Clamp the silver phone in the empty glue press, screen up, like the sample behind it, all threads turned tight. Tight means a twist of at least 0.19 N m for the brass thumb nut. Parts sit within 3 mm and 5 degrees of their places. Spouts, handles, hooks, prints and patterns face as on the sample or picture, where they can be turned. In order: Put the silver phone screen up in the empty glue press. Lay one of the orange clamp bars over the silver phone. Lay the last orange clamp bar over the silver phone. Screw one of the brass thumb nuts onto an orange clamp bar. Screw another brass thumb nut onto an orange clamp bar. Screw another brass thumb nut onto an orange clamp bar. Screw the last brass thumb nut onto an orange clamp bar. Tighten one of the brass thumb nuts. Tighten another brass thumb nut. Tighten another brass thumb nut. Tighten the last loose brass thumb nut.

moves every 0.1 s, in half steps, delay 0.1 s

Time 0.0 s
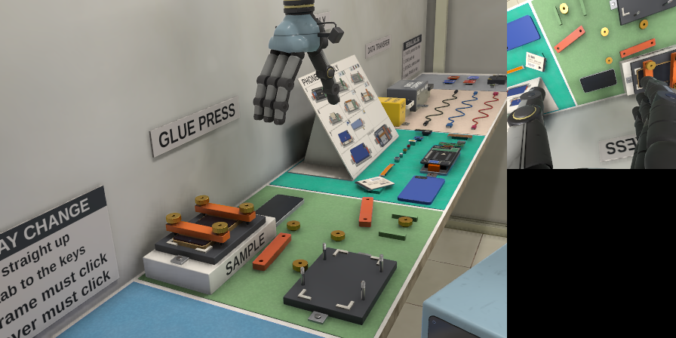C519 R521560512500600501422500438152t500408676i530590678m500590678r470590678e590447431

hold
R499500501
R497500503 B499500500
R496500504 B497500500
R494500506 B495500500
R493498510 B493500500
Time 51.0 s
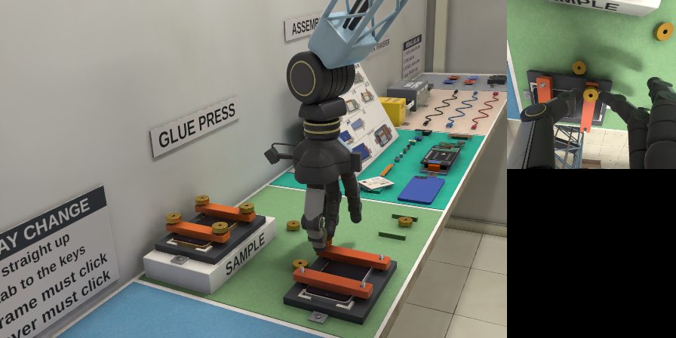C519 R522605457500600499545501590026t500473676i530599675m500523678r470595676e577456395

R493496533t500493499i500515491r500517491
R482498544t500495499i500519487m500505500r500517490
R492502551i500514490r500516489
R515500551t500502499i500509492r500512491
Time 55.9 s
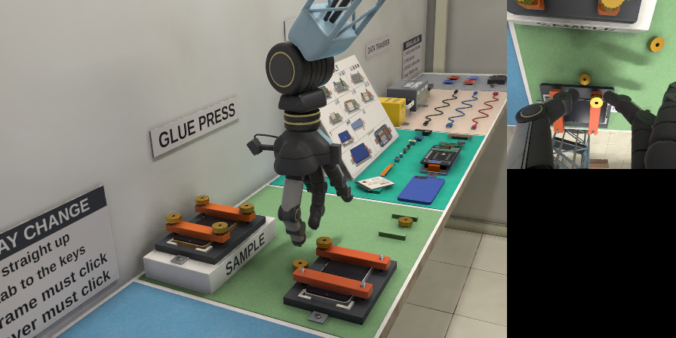C519 R513603457500600500551500586041t500467676i530623659m500531678r470623659e573458395

R500524497
hold
hold
hold
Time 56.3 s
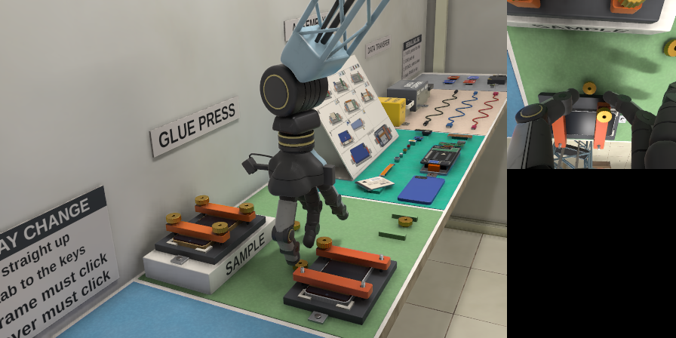C519 R512609456500600500552500586041t500467676i530623659m500531678r470623659e569461396

R499514499
R497530497
R497536497
R500530500
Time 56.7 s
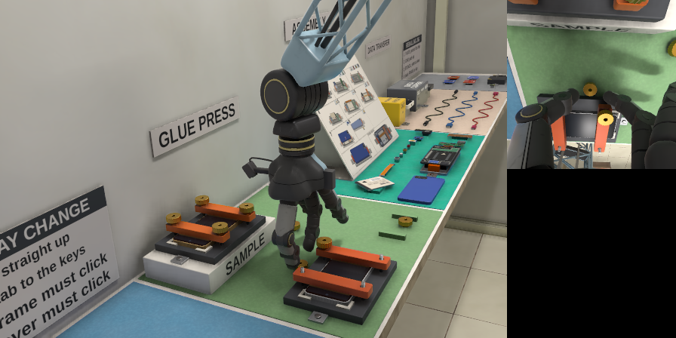C519 R511612455500600500552500586041t500467676i530623659m500531678r470623659e568462397

R503518500
hold
hold
R500500500
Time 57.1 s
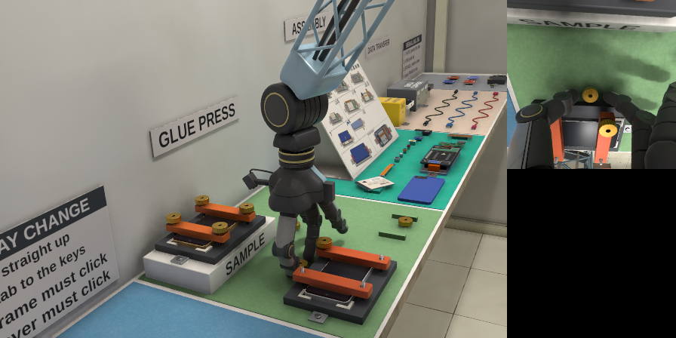C519 R511616455499600500552501586040t500467676i530623659m500531678r470623659e566463399

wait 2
R500502500t500502500i500502498m500499501r500502498
Rt500506500m500496501
Rt500509500m500492500
Rt500511500m500489500
Rt500506500m500493500
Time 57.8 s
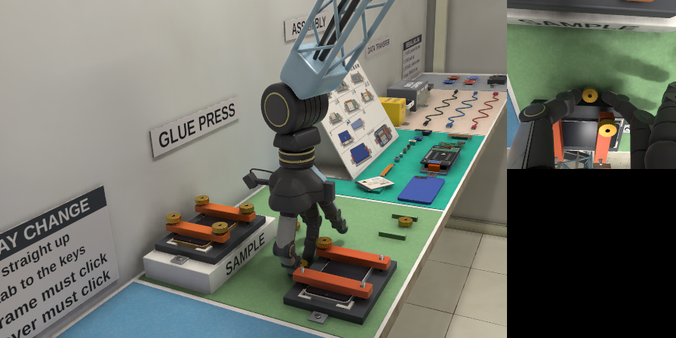C519 R511616456499600500552500586030t500473676i530622659m500526678r470622659e566463398

Rt500506500m500495500
Rt500503499i500502498m500496499
Rt500506498i500499500m500492497r500499500
Rt500507497i500495504m500490496r500495504
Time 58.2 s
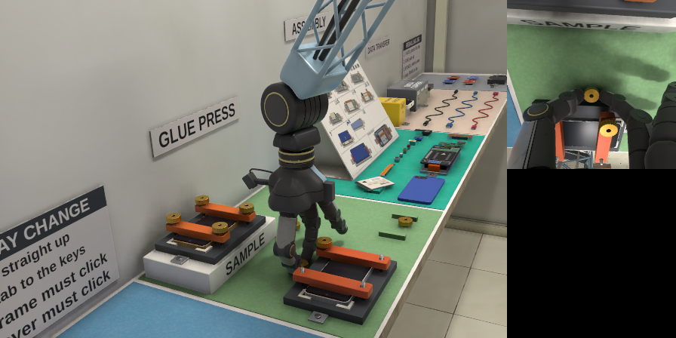C519 R511616455499600500552501586024t500475677i530622660m500522679r470622660e566463398

Rt500508497i500492506m500490496r500492506
Ri500494505m500490497r500494505
Rt500507498i500496503r500496503
hold
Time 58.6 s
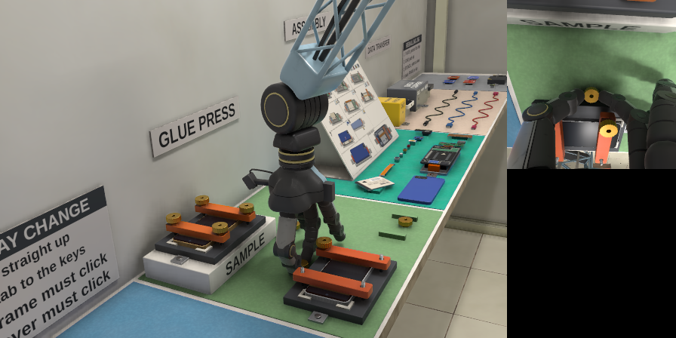C519 R511616455499600500552501586022t500476676i530610669m500522678r470610669e566463399

R501498501i500498501r500498501
R501480501
R500454500
R500416500i500496502r500496502
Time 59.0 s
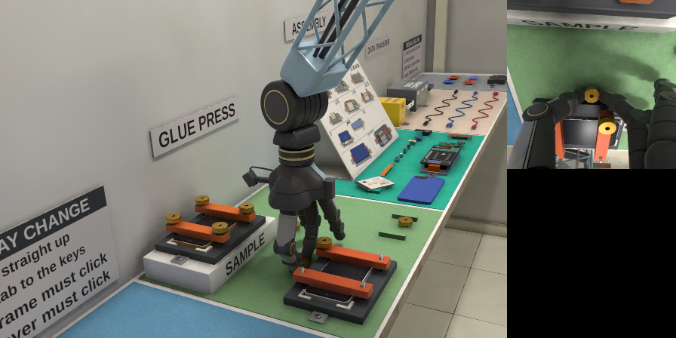C519 R511614456499600500552501586022t500476676i530608670m500522678r470608670e566463398

R508398497500498500500
R548418482500484500500i500495503r500495503
R591458466499468499500i500495503r500495503
R618486459499458499500
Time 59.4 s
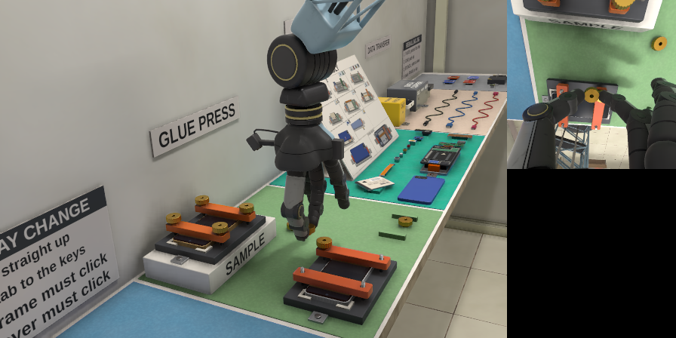C519 R517597453499600500546500589022t500476676i530603673m500522678r470603673e577455391

R620496460499456499500
R607500462499462499500
R590504468499468499500
R558514478500480500500
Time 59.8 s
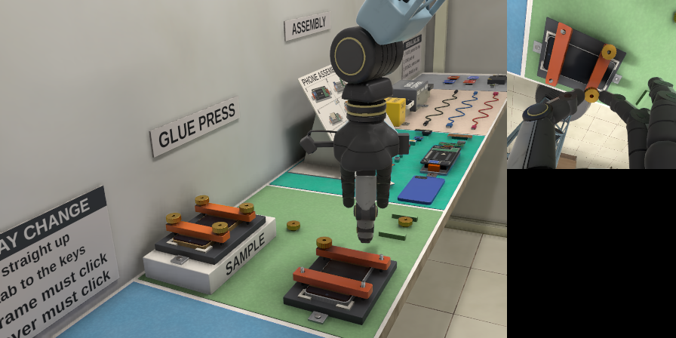C519 R540597445499600500519500598022t500476676i530600674m500522678r470600674e595447386

R531522488500490497500
R508518497500496497500
R501508501
hold
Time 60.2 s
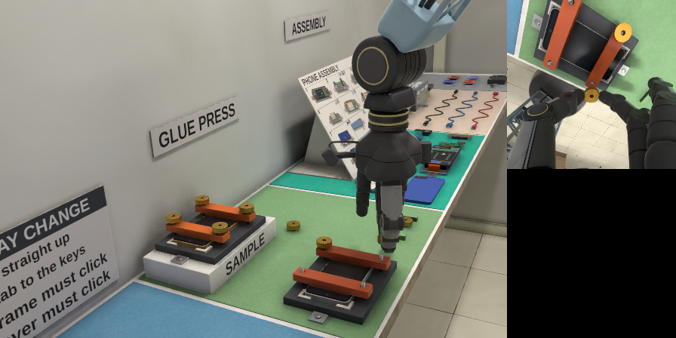C519 R546600443500600500511500599022t500476676i530600674m500522678r470600674e598446385

hold
R494508500
R490514502
R490518502
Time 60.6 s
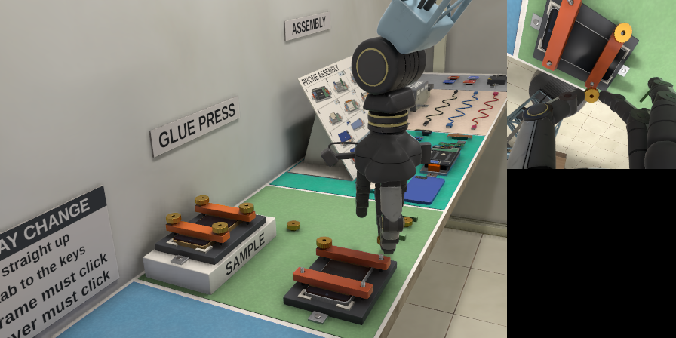C519 R546601443500600500511500599022t500476676i530600674m500522678r470600674e598447386

R493516502
R499514499
R500512500
R500510500
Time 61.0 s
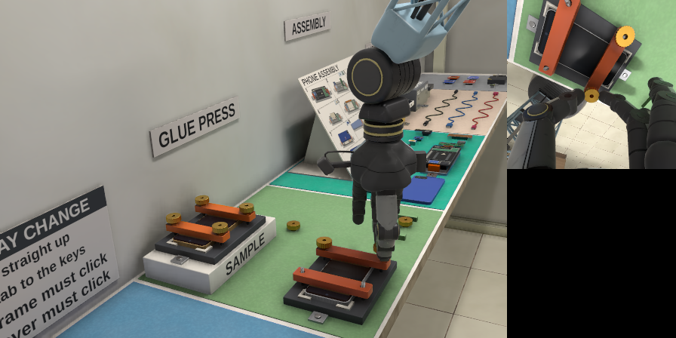C519 R544604443500600500511500599022t500476676i530600674m500522678r470600674e595448388

R500508500500506500500
R500504500500538500500
R500502500500572500500
R500496500500592500500
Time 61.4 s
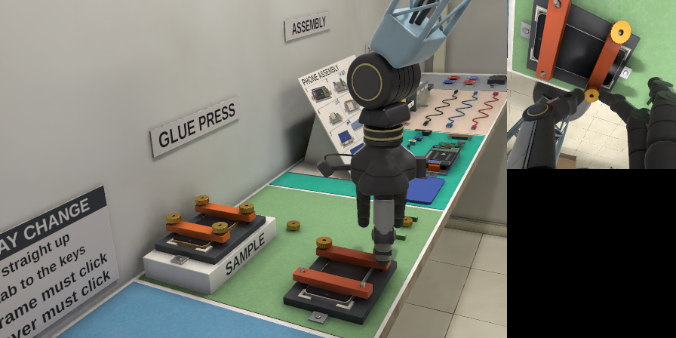C519 R544606443500600500528500596022t500476676i530600674m500522678r470600674e593448388

R500492500500596500500
R500492503501580499500
R500494503501544499500
hold
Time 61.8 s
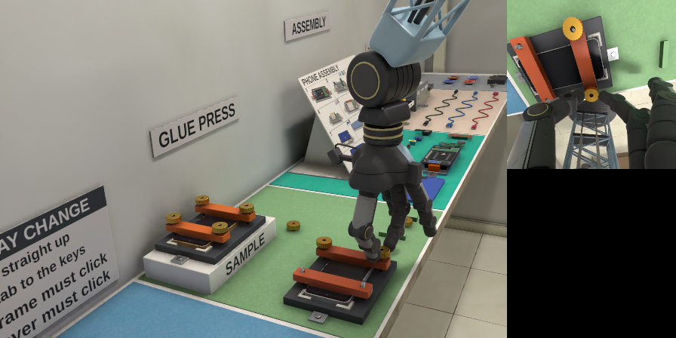C519 R544605443500600500577500564022t500476676i530600674m500521678r470600674e591449385

hold
Rt500506498m500492497
R500498500t500502499m500497499
Rt500499500m500501500
hold
R500500500t500499500m500501500
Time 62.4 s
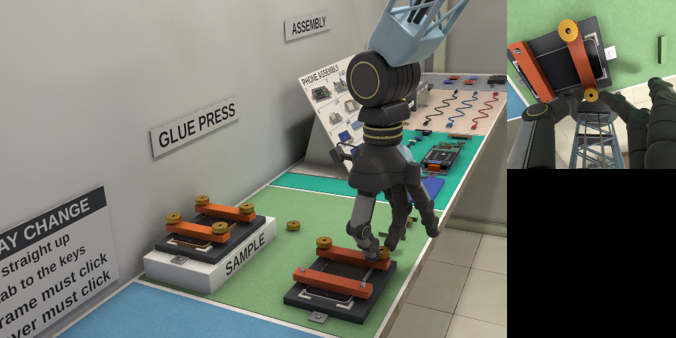C519 R544605443500600500578500562024t500475676i530600674m500522679r470600674e590449385

R501502501m500501500
R509500506t500497500m500503500
R511496514t500493500i500507496m500506500r500507496
R507496532t500491499i500514491m500507499r500514491
R503498548i500518488r500518488
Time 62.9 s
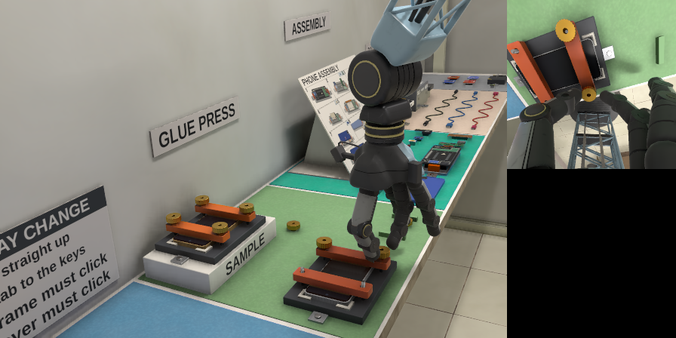C519 R545605445500600500578500563033t500470677i530602674m500525679r470602674e591449385

R515500551i500516488m500503500r500516488
R533502538i500510492r500510492
R548502514t500502499i500505495r500505495
R552502487t500503499i500505496r500505496
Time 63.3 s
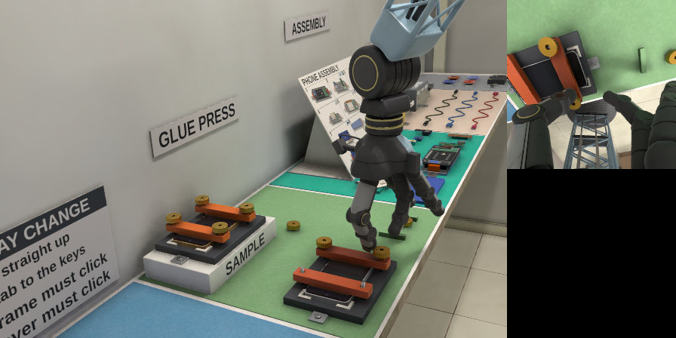C519 R548604454500600500578500563045t500462676i530620661m500531678r470620661e590450389

R545504457t500504500
R522502440500498500500t500500501i500503497r500503497
R489502448i500504496r500504496
R466502461i500504496r500504496
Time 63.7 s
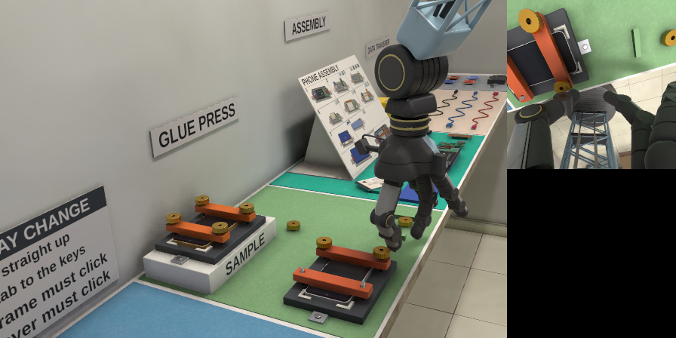C519 R556605448499600500579500562037t500470674i530621660m500531678r470621660e596447386

R449502484t500495502
R446502509t500495502
R459504536t500495502
R481506551
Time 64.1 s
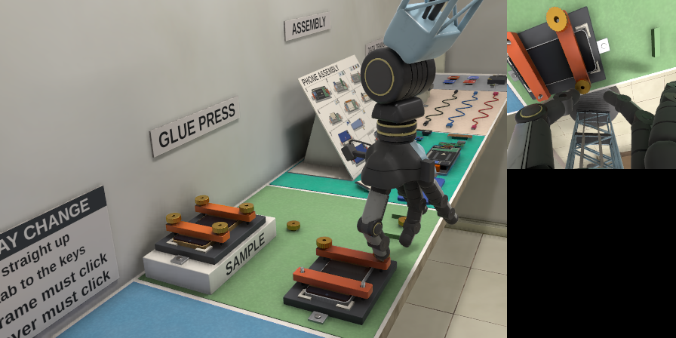C519 R548604444500600500578500562040t500467675i530621660m500531678r470621660e593448385

R511504549
R534502539
R548500514t500502500
R554502488t500504499
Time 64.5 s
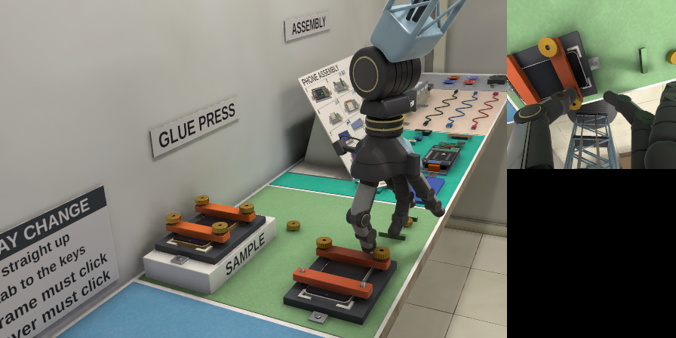C519 R548605454500600500578501562045t500462677i530621660m500531678r470621660e590450389

R542502457t500504499
R522502440
R491502446t500498500
R467502459t500495501
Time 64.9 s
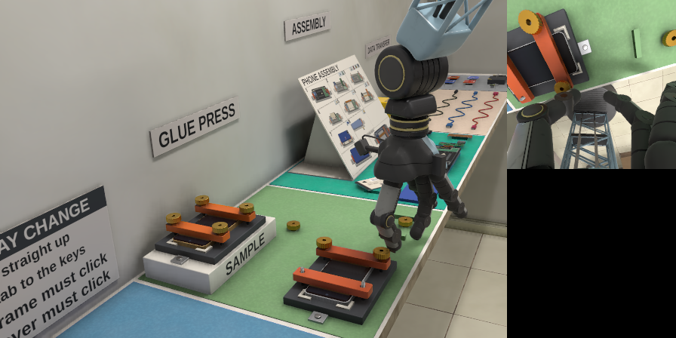C519 R556605448499600500579501562036t500471675i530621660m500531678r470621660e596447386

R449502484t500493502
R446502506
R463504515t500495501
R485504507
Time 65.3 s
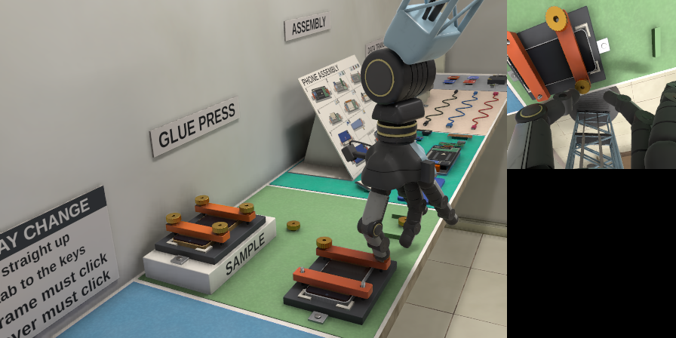C519 R548605444500600500578500562041t500467676i530621660m500531678r470621660e593448385

hold
hold
R496500524t500502500
R495500545t500503500
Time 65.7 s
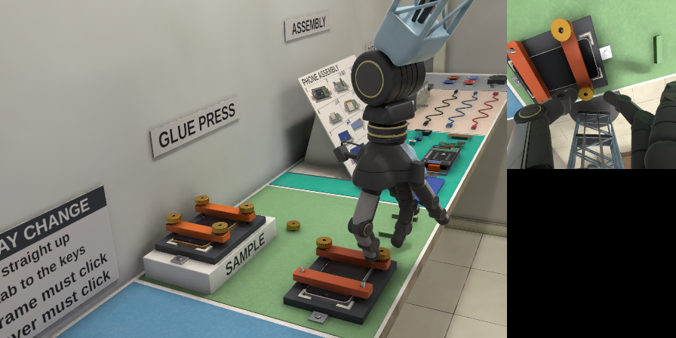C519 R546605445500600500578500562043t500464676i530621660m500531678r470621660e591449386

R512502551
R533502538
R550500512t500504499
R554502485
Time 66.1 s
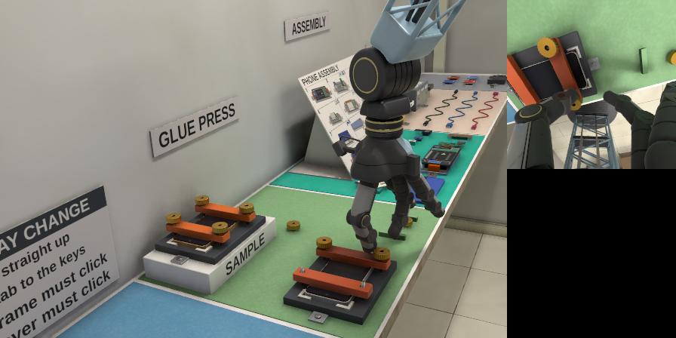C519 R549605454499600500578501562042t500466676i530621660m500531678r470621660e591450390

R542502457
R523500447
R501502456
R491502469t500497501
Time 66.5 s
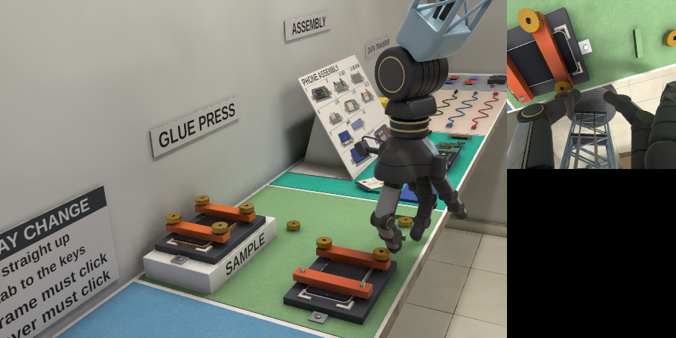C519 R556605448499600500578501562037t500471675i530621660m500531678r470621660e596447387

R493502485t500497501
R497500494
Rt500497501
hold
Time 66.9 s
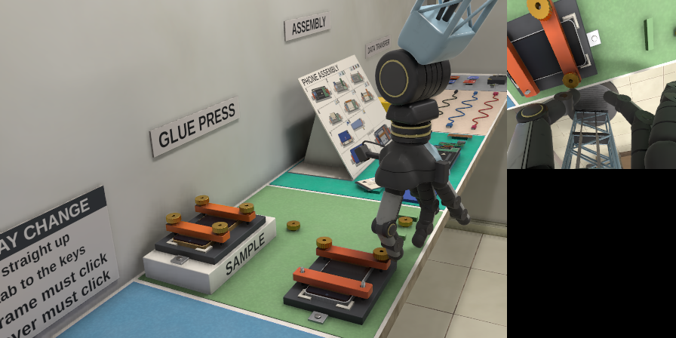C519 R555606444500600500578500562039t500468676i530621660m500531678r470621660e596447385

R497500500
R477500497t500499500
R459500493t500499500
R456500499t500498500
R466500509
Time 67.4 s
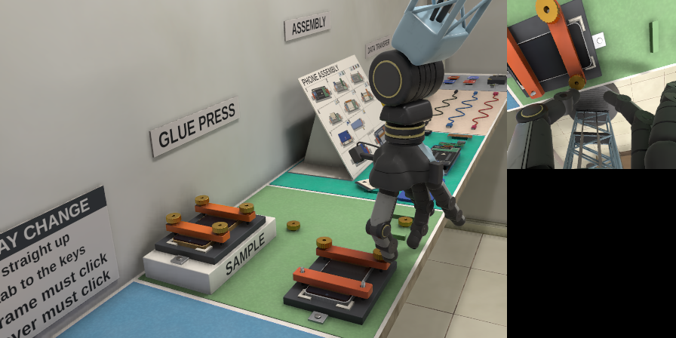C519 R551606443500600500578500563040t500468676i530621660m500531678r470621660e594447385

R482500510
hold
hold
Rt500501500
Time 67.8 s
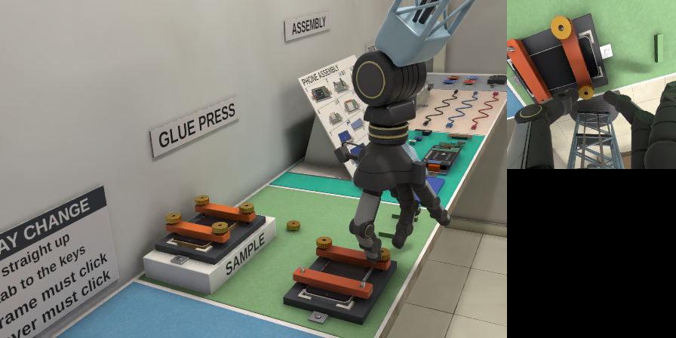C519 R546606444500600500578500562041t500466676i530621660m500531678r470621660e591448386

R500500503500496500500
R492492514500482500500
R481484531500462500500
R467484551500440500500
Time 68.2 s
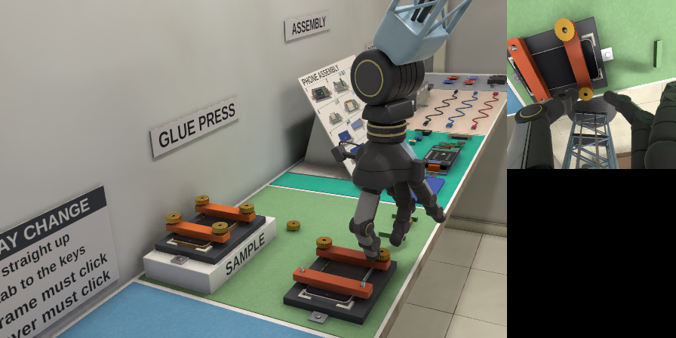C519 R545604446500600500573500569041t500466676i530621660m500531678r470621660e591449386

R458492563500424500500
R453500571500414500500
R451502573499412501500
R450500574499410501500
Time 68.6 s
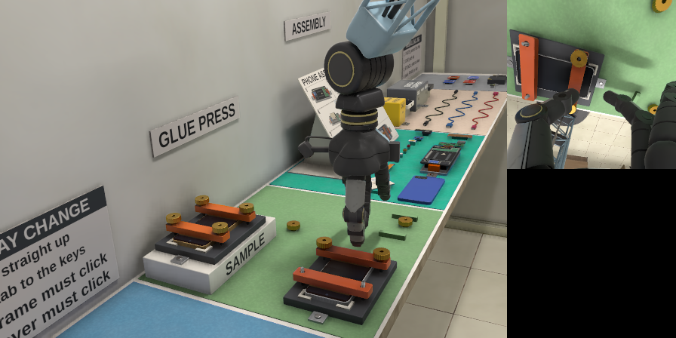C519 R537603459500600500526500596041t500467676i530621660m500531678r470621660e587452394

R449500578500408503500
R445500583500408503500
R438502596501414501500
R429502607501426501500
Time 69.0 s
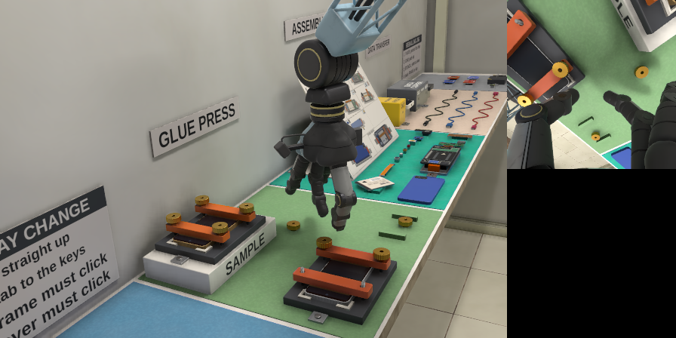C519 R524603478500600500456501590041t500467676i530621660m500531678r470621660e581460411

R431510603501452501500
R442520588501480501500
R463530556501496501500
R482534527
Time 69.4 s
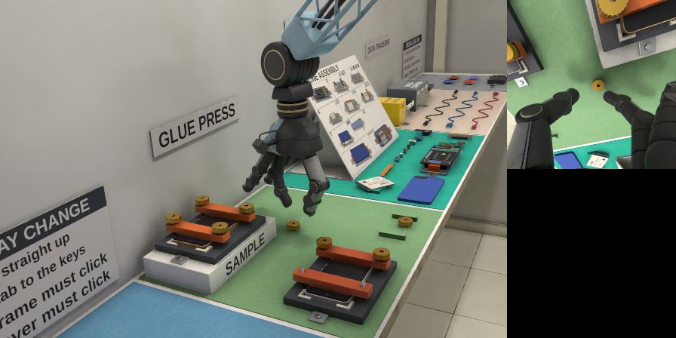C519 R512606496501600499437501578041t500467676i530621660m500531678r470621660e574472425

R496524507
hold
hold
hold
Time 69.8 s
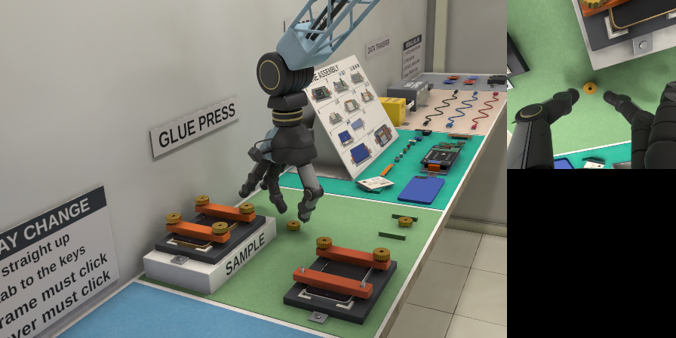C519 R512609497500600500438500578041t500467676i530621660m500531678r470621660e573474427

hold
R501516499
R501530499
R501538499
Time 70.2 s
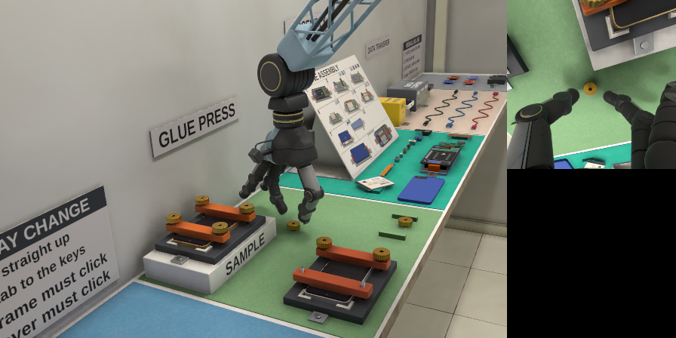C519 R512611497500600500438500578041t500467676i530621660m500531678r470621660e573474427

R500530500
R500518500
R500506500
hold
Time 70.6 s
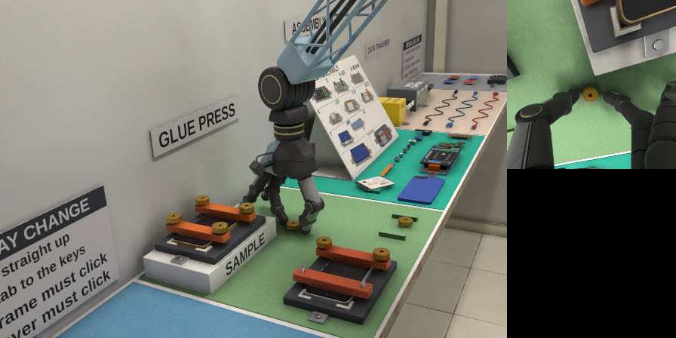C519 R512616497500600500438500578040t500467676i530621660m500530678r470621660e571476429

hold
Rt500504500i500504497m500496500r500504497
Rt500507500m500493500
Rt500510500m500490500
Rt500505500m500497500
Rt500505499i500498501m500495499r500498501
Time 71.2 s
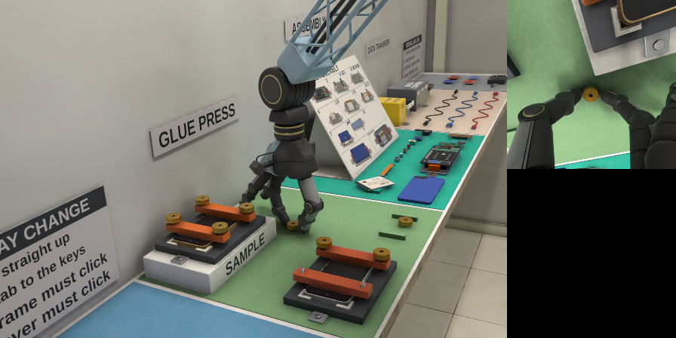C519 R512616497500600500438500578030t500472676i530624658m500525678r470624657e571476428

Rt500507498i500493506m500491497r500493506
Ri500493506r500493506
Ri500492506r500492506
Ri500492506r500492506
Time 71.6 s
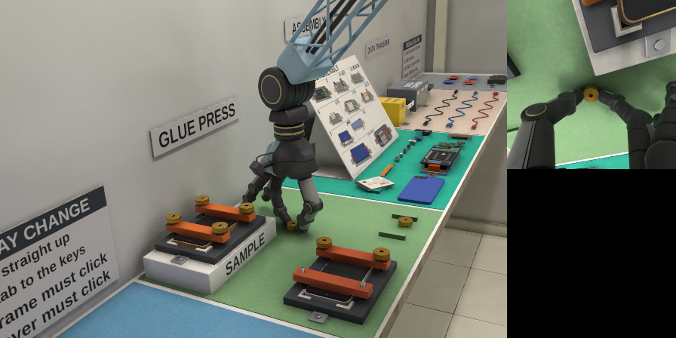C519 R512616497500600500438500578023t500475676i530619662m500521677r470619662e571476429

Ri500492506r500492506
Ri500492505r500492505
R499490501i500492505r500492505
R499470501i500492505r500492505
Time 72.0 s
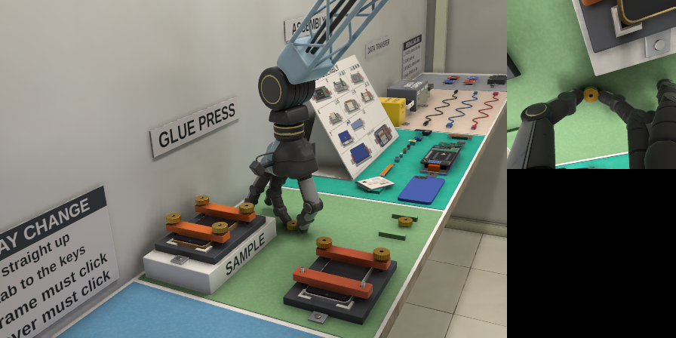C519 R512616497500600500438500578023t500475676i530610669m500521677r470610669e571476429

R499436499500498500500t500506498i500492505r500492505
R501404493500494500500
R498388476500478500500
R498390451500454500500
